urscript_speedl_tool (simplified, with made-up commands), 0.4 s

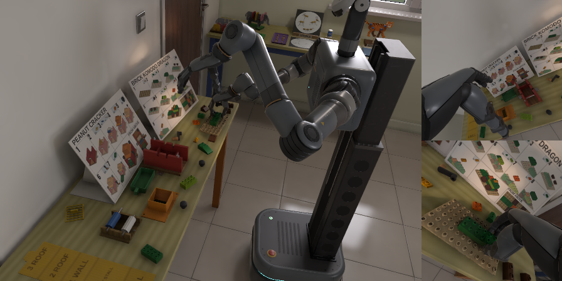R 104 947 1526, 0 100 1, -95 0 30, 26, tips 18 27 123, 26 69 124, 6 69 124, -14 43 56. L 4 554 1046, 0 100 0, 99 0 -12, 96, tips 17 13 122, 29 -106 123, 6 -107 125, -18 -107 121. Camera 977, 4 59 81, 100 -7 0

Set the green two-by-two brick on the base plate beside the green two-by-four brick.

right: speedl(in_tool([0.000, 0.000, 0.023, 0.00, 0.00, 0.00]), a=5)
right: rq_move(227)
right: set_thumb([0.000, 0.000, 0.000])
right: set_index([0.000, 0.000, 0.000])
right: set_middle([0.000, 0.000, 0.000])
right: set_ring([0.000, 0.000, 0.000])
left: speedl(in_tool([0.001, 0.000, 0.000, 0.00, 0.00, 0.00]), a=5)
left: rq_move(0)
left: set_thumb([0.000, 0.000, 0.000])
left: set_index([0.000, 0.000, 0.000])
left: set_middle([0.000, 0.000, 0.000])
left: set_ring([0.000, 0.000, 0.000])
